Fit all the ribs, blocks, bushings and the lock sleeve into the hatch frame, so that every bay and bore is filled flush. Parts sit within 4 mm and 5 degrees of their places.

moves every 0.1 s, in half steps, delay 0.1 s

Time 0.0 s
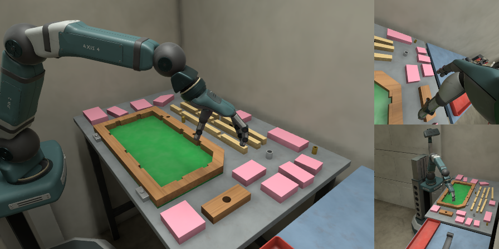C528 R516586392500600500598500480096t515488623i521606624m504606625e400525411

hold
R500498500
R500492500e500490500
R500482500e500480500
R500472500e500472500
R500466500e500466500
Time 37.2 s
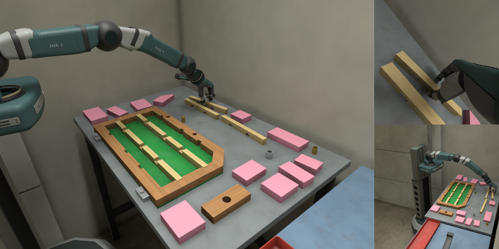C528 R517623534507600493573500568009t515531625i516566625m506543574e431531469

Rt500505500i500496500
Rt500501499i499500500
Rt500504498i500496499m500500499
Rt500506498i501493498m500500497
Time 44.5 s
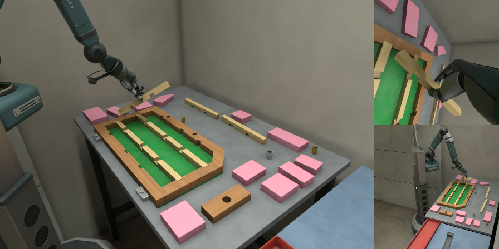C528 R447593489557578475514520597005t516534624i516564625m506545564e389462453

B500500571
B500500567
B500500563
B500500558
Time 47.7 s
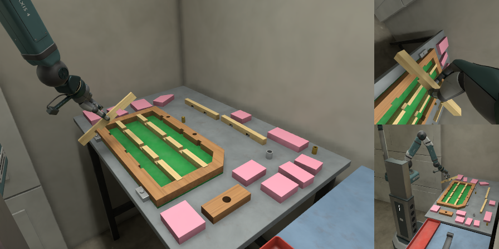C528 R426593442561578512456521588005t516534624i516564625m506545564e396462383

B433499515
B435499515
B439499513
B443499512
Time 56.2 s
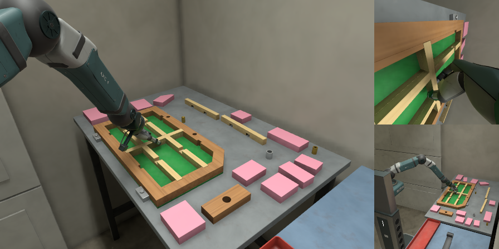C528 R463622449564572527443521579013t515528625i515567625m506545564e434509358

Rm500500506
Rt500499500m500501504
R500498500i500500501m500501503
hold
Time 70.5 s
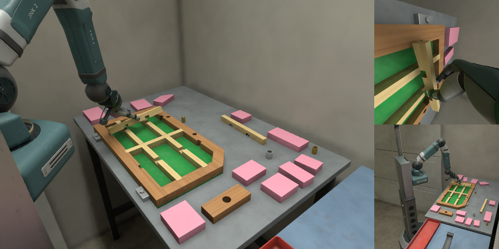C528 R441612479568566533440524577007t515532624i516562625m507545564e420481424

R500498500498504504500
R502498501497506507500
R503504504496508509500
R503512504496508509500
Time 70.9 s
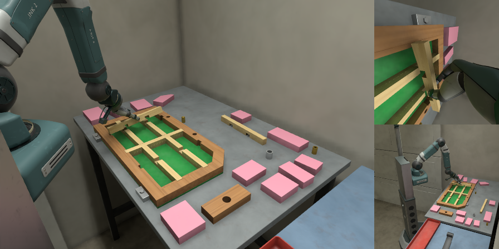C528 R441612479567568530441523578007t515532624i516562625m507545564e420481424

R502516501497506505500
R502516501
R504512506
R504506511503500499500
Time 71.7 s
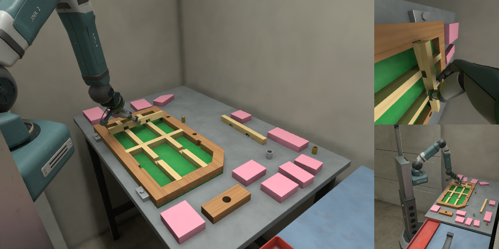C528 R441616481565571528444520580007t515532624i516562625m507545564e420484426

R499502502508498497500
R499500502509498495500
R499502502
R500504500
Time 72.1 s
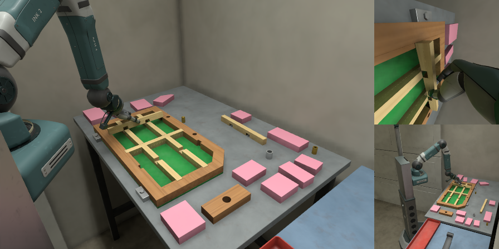C528 R440616481566567533443517580006t515532624i515562625m507545564e420486428

R502504501496502503500
R503506499492502503500
R503506499489502504500
R503506499487502505500
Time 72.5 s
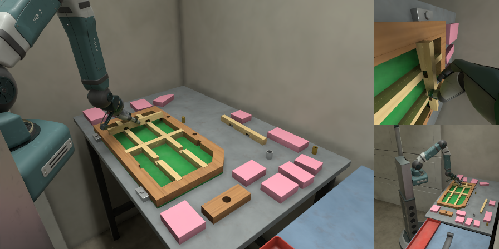C528 R441617481566568531443518580006t515532624i515562625m507545564e421486428

R503506499489502504500
R501506498
hold
R502504501
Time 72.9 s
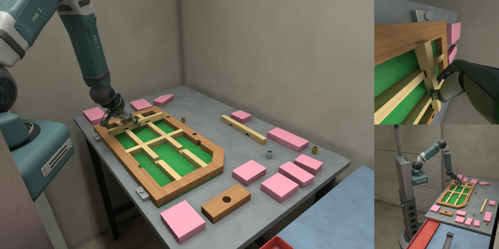C528 R441618481564572526444522580006t515532624i515562625m507545564e421486427

R504506502
R505506504501500498500
R502506501
R498504499499500502500
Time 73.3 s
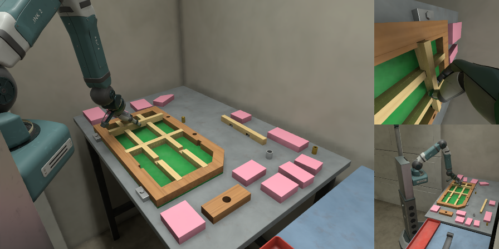C528 R441619481565572526444522580006t516532624i515562625m507545564e421487428

R496504498
hold
hold
hold
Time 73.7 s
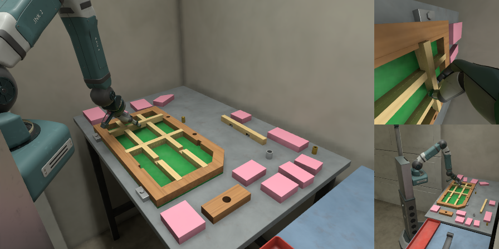C528 R441620481564572526444522580007t515532624i515562625m507545564e421487428

R500506500
R500514500t501505499i500496499
Rt500502500i500499500
Rt500499500i500501500
Rt500497500i500504500
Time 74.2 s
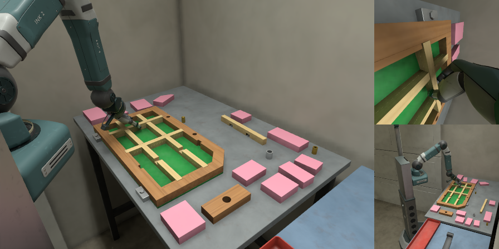C528 R441622481564572526444522580008t516531624i515562625m507545564e421489429

Rt500497500i500504500
hold
Rt500498500i500501500m500500502
Ri500501500m500499505
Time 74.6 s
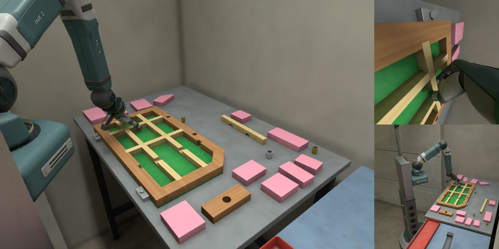C528 R441622481564572526444522580013t516528625i515566625m507545564e421489429

Rt500498500m499500506
Rm499500503
R502498501m500500502
Rm500500502
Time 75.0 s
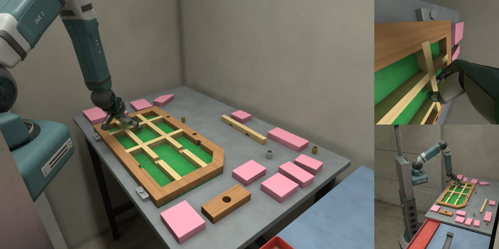C528 R441622481564572526444522580015t515526624i515567625m506544569e421489429

hold
Rm500500502
Rm500500502
R500498500t500498500i500502500m500500502
R500488500m500500502
R503474499
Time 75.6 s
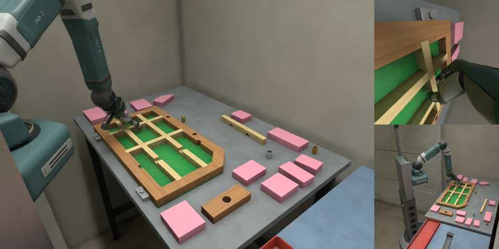C528 R441621481564572525444522580016t515525624i515568625m506544573e421488429

R514454498501506503500
R534442498501516507500
R568454497503532517500
R599476496504548524500
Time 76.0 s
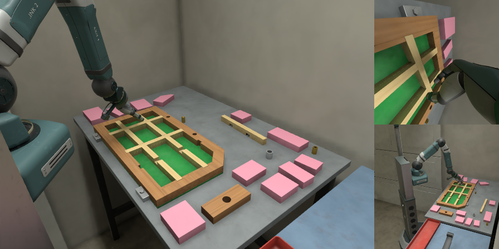C528 R446611481563575521450519585018t515524624i515569625m506544574e422481423

R622492496507556528500
R634496493509560528500
R638496490509562528500
R638496490510560529500
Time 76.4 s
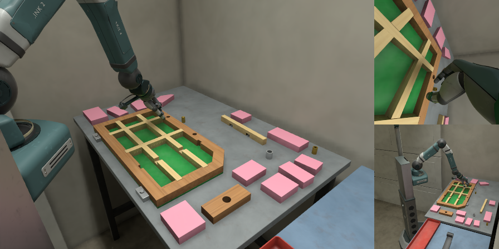C528 R472610479550587500487507599018t515524624i515569625m506544574e433480418

R638496489511560528500
R639498487514558527500
R639498487515558525500
R639498487516556523500
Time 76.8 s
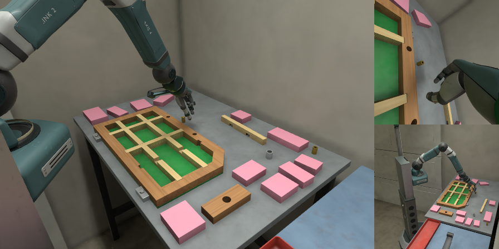C528 R501609476528596491532500595018t515524624i515569625m506544574e446485414

R638500486518556522500
R636500485518556522500
R633506486516552521500
R622514485516546517500
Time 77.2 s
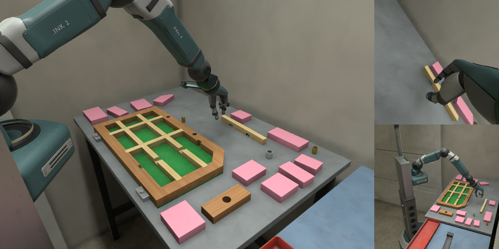C528 R529609474507600496568499573018t515524624i515569625m506544574e459495410

R595524488514536513500
R562530492509524509500
R530524497505512503500
R512510499
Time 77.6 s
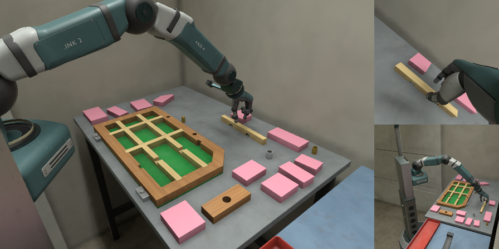C528 R547614472497600504584501554018t515524624i515569625m506544574e468509408

R503502499
hold
hold
hold
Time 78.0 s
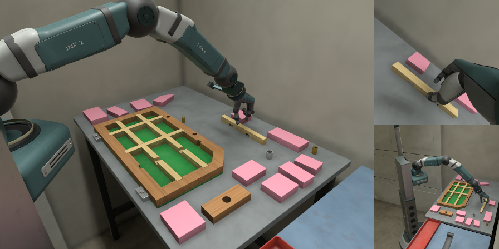C528 R548615472497600504584500554018t515524624i515569625m506544574e469511408

R500506500
R500514500
R500524500502502501500
R501530498
R499530497
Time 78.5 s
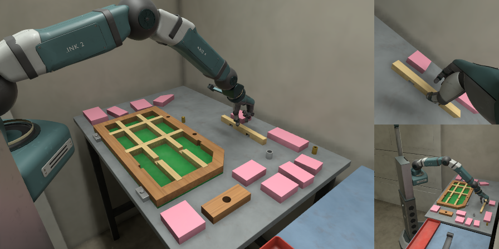C528 R548618472497600505584500554018t515524624i515569625m506544574e470513408

R500522500
hold
R500502500
Rt500506500i500496500
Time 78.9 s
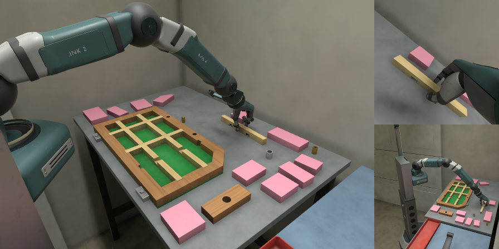C528 R548623472497600505585500553018t515524624i515569625m506544574e470517409

hold
R500500500i500496500
Rt500505500i500496500
Rt500504500i500496500
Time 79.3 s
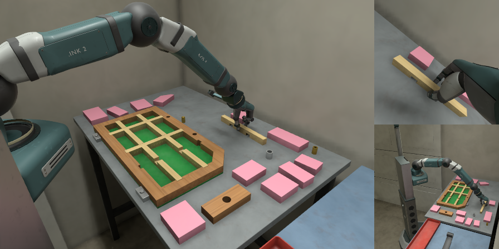C528 R548623472497600505585500553011t515529624i516566625m506544574e470517409

Rt500505500i500496500
Rt500501500i499500500
Rt500504499i500496499
Rt500506498i501494498m500500497
hold
Rt500507498i501493498m500500497
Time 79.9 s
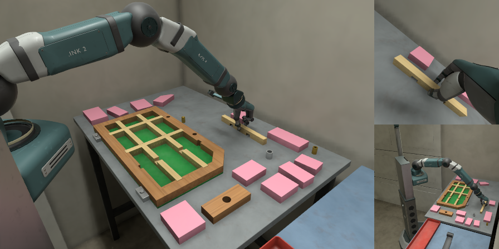C528 R548623472497600505585500553006t515533625i515563625m506544573e470517409

Rm500500497
Rm500500497
R500498500t501507498m500500497
R500490500
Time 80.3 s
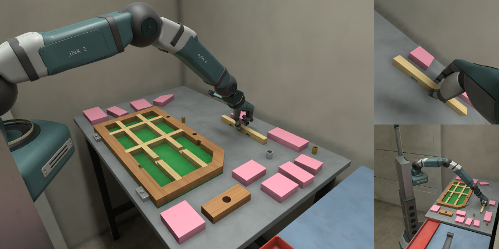C528 R548623472497600505585500553006t515533624i515563625m507544569e470517409

R500480500m500500497
R498456499
R496434498498498499500
R490422493494490495500
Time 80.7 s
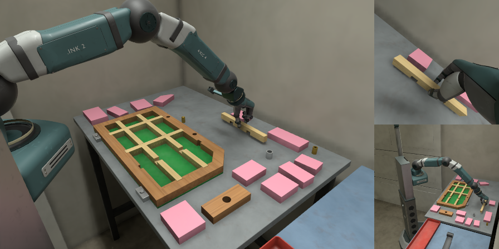C528 R548618472497600505585500553005t515533624i515563625m507544566e470513408

R481424489489480490500
R470440484483470485500
R466460479479464483500
R469480481483468485500
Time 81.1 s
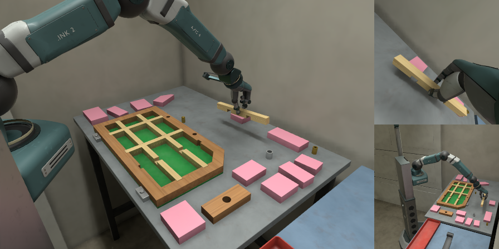C528 R544602469504600497576498565005t515533624i515563625m507544565e465498406

R476494484485476489500
R488500492492486494500
R495500497
hold
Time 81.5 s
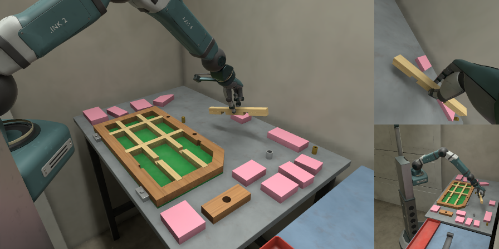C528 R539600465515598489562499578005t515533624i515563625m507544565e462492404

R500500500
hold
hold
B500500501
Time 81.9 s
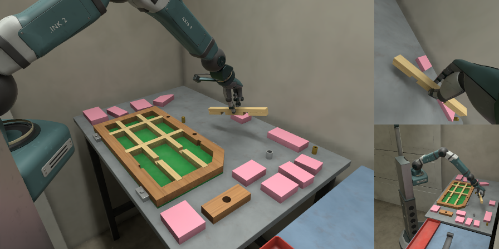C528 R539600465515598489562500578005t515533624i515563625m507544565e462492404

B496500506
B488500516
B479500527
R497496496 B471499538
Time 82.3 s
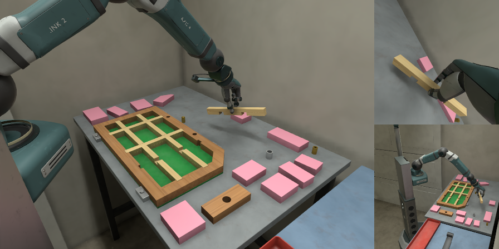C528 R536600466515598489561500579005t515533624i515563625m507544565e461492404

R498498499 B464498549
R497498501500498500500 B458498557
B453497562
R501498498 B449497568
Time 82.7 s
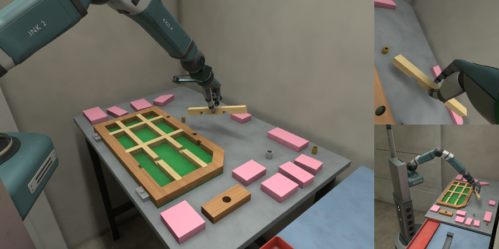C528 R517600469516598491549500587005t515533624i515563625m507544565e451492396

R500500500 B445496573
B442496576
B441496577
B442496576
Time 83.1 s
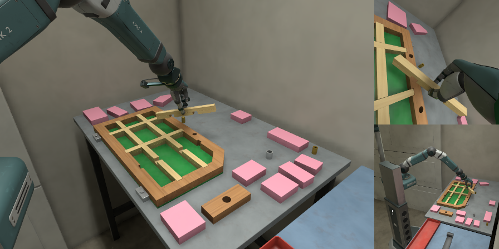C528 R487600468518598495528500596005t515533624i515563625m507544565e439492382

R499500502 B444496575
B447496571
R500500500 B451496565
B455497558
